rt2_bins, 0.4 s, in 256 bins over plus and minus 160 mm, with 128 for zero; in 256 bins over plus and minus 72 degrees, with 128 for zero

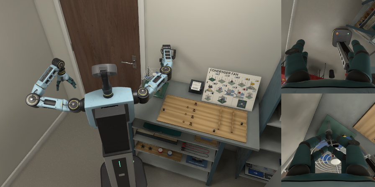R 538 -523 194, 1 3 -100, -100 -4 -1, 10, tips 19 -12 131, 19 14 131, -19 6 128, -19 -6 128. L 339 322 314, 0 0 -100, 0 -100 0, 112, tips 19 66 131, 19 -66 131, -19 -66 131, -19 66 131. Base. Camera -1065 -55 1457, 72 -11 -69, -18 -98 -4

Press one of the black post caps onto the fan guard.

0 128 128 121 128 128 128 255 128 135 124 128 116 119 128 116 121 128 140 121 128 128 128 128 128 128 0 128 128 128 128 128 128 128 128 128 128 128 128 128 128 128
